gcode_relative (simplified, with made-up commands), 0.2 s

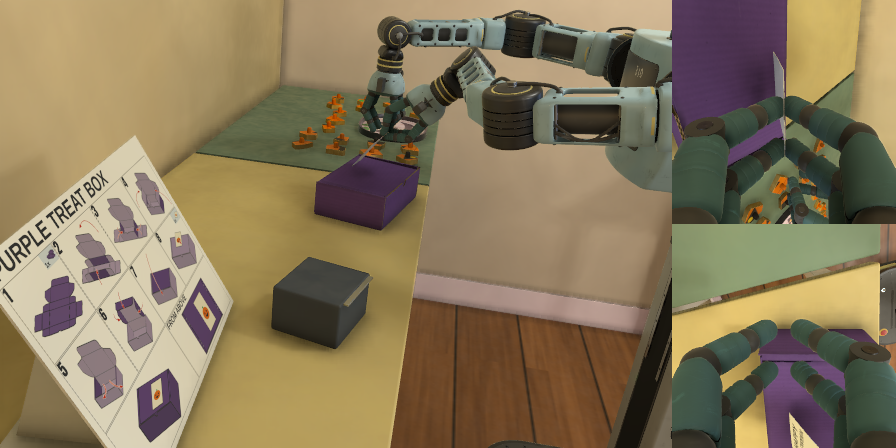R 573 -349 992, 2 -1 -100, -97 25 -3, 9, tips 19 -12 131, 19 13 131, -19 13 131, -19 -13 131. L 541 -176 1028, 68 -17 -71, 69 -18 70, 0, tips 19 5 130, 19 -6 129, -19 -5 130, -19 6 130. Base. Camera 463 1217 1406, 11 -91 -40, -98 -16 8

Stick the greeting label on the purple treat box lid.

T1 G91 G1 X1.0 Y5.4 Z-1.2 A0.0 B0.0 C0.0 S8.6
T2 G91 G1 X-6.1 Y-4.1 Z-25.5
